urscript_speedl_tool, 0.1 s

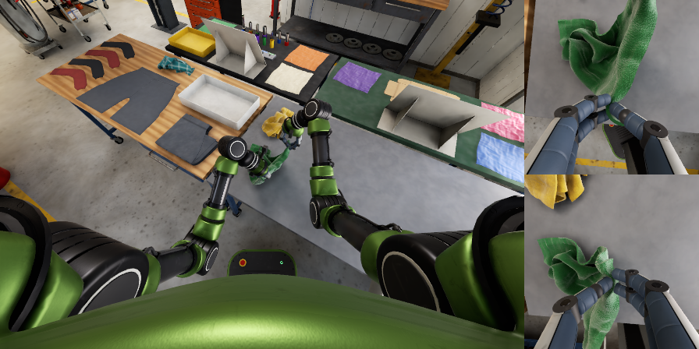R 126 685 516, 0 100 0, 95 0 -33, 0, tips 0 -7 145, 12 9 147, -12 8 147. L -4 686 365, 13 96 25, 87 1 -50, 0, tips 0 5 145, 12 -9 147, -12 -7 146. Base. Head 0 62. Camera 1667, 0 88 47, 100 0 0

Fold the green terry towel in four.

speedl(in_tool([-0.034, 0.027, -0.116, 0.01, 0.00, 0.60]), a=5) # right
rq_move(254) # right
set_thumb([0.000, 0.000, 0.000]) # right
set_index([0.000, 0.000, 0.000]) # right
set_middle([0.000, 0.000, 0.000]) # right
speedl(in_tool([0.045, -0.117, -0.101, 0.02, 0.37, 0.02]), a=5) # left
rq_move(255) # left
set_thumb([0.000, 0.000, 0.000]) # left
set_index([0.000, 0.000, 0.000]) # left
set_middle([0.000, 0.000, 0.000]) # left
set_base([0.000, 0.000, 0.00])
set_head([0.00, 0.00])
